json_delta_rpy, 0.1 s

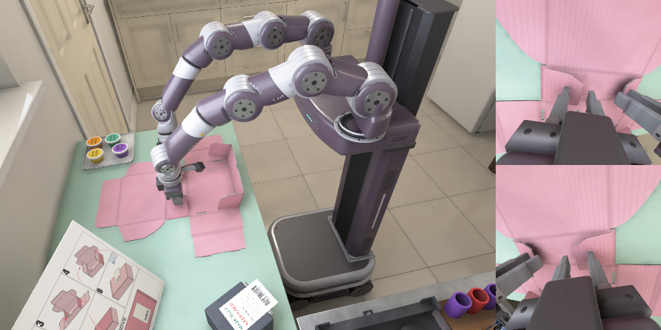R 573 -50 36, 0 27 -96, -1 -96 -27, 35. L 576 63 35, 0 -27 -96, -2 -96 27, 34. Base. Camera 475 818 833, -13 -72 -68, -98 20 -3

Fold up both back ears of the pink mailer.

{"right": {"position": {"x": -0.4, "y": -13.0, "z": 13.7}, "rotation": {"roll": -1.9, "pitch": 0.0, "yaw": 0.0}}, "left": {"position": {"x": -0.2, "y": 13.1, "z": 14.1}, "rotation": {"roll": 2.0, "pitch": 0.1, "yaw": 0.0}}}
